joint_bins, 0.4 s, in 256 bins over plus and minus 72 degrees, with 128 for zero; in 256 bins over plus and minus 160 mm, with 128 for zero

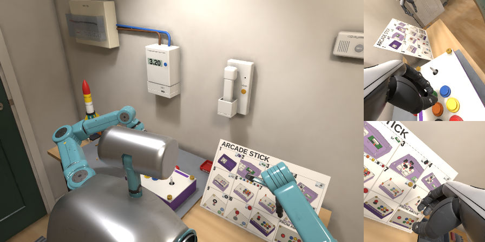R joints 152 80 -98 132 86 -97 64, 444 -344 203, 0 0 -100, 96 -26 0, 25, tips 15 27 124, 24 67 126, 6 67 125. L joints 120 73 -78 122 119 -74 -18, 431 230 162, 0 1 -100, -33 94 1, 5, tips 16 -36 124, 24 -55 125, 6 -56 125. Torso joints 151. Base. Camera -229 -458 842, 70 54 -46, 61 -79 -1

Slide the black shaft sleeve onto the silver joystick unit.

128 128 128 128 128 128 128 65 128 128 128 128 128 128 128 128 128 132 103 124 130 116 138 154 0 128 128 128 128 128 128 128 128 128 128 128 128 128
